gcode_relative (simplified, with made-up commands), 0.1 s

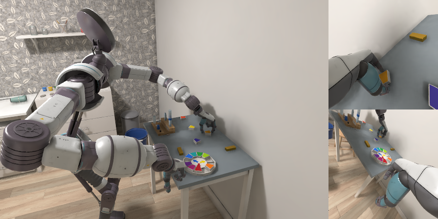R 503 -454 104, 0 0 -100, 69 72 0, 46, tips 21 12 153, 22 103 155, 9 54 93. L 801 150 30, -1 0 -100, -100 -3 1, 32, tips 21 -22 153, 22 -94 155, 9 -54 93. Base. Camera 440 -1241 828, 3 92 -40, 100 -4 -3

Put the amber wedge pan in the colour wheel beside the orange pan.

T1 G91 G1 X0.0 Y0.0 Z0.0 A0.0 B0.0 C0.0 S46.5
T2 G91 G1 X0.0 Y0.0 Z0.0 A0.0 B0.0 C0.0 S21.0
T2 M100 (thumb) -0.3 -2.5 0.0
T2 M100 (index) -1.0 -1.4 0.0
